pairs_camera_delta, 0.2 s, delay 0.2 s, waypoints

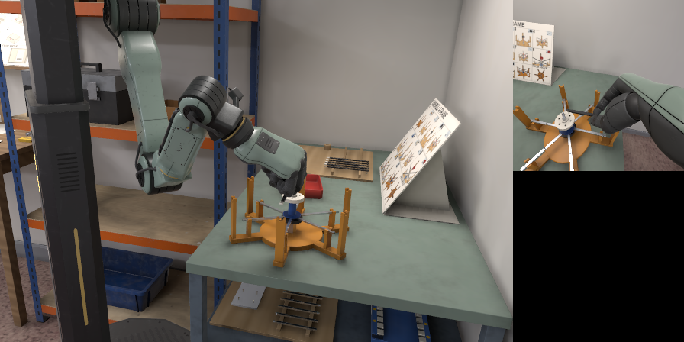R 65 36 885, 18 69 70, 92 13 -36, 0, tips 20 46 148, 22 67 150, 8 54 76, -13 51 67. Base. Camera 470, 3 -95 -32

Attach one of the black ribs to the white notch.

position x=-1 y=+27 z=+7 rotation rx=-0.3 ry=+0.3 rz=+0.2 thumb thumb_x=+2 thumb_y=+11 thumb_z=-4 index index_x=+2 index_y=-11 index_z=-4 middle middle_x=+0 middle_y=+0 middle_z=+0 ring ring_x=+0 ring_y=-1 ring_z=+1 | base forward=+1 left=+0 turn_left=+0.0
